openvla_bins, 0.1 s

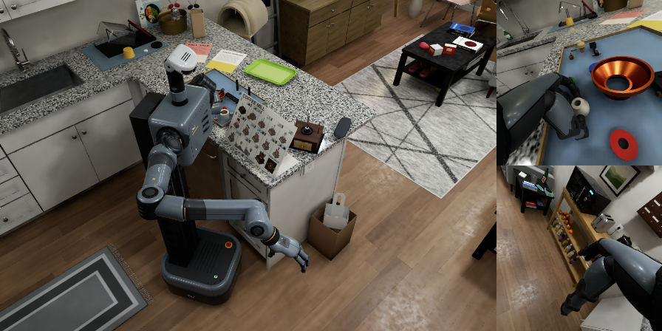R 136 320 1335, 2 70 72, 97 16 -18, 96, tips 16 -13 122, 29 106 123, 6 107 124, -18 107 121. L -239 -361 2441, 22 44 87, 83 38 -40, 18, tips 17 -22 108, 26 -69 109, 6 -44 67, -13 -40 59. Base. Camera 1494, -2 -70 -71

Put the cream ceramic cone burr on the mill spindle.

128 128 128 128 128 128 255 128 128 128 128 128 128 128 128 128 128 128 128 129 123 123 128 128 128 7 128 128 128 128 128 128 128 128 128 128 128 128 128 128 128
